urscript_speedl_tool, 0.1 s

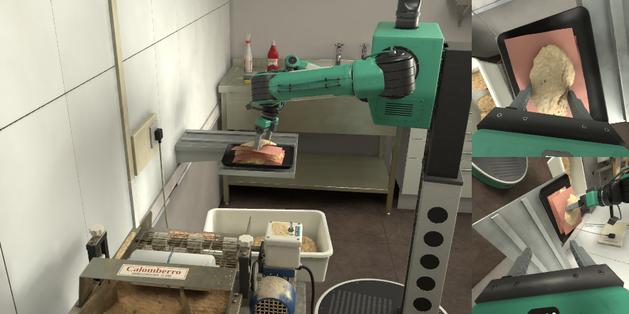R 188 628 2129, -35 71 -61, -34 -71 -62, 80. L 99 732 1860, -22 98 0, 54 12 83, 72. Base. Camera 1680, 0 39 92, 100 1 0

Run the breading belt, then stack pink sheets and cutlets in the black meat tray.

speedl(in_tool([-0.001, -0.003, -0.001, 0.00, 0.00, 0.00]), a=5) # right
rq_move(70) # right
speedl(in_tool([0.000, 0.000, 0.000, 0.01, -0.01, -0.05]), a=5) # left
rq_move(89) # left
set_base([0.000, 0.000, 0.00])
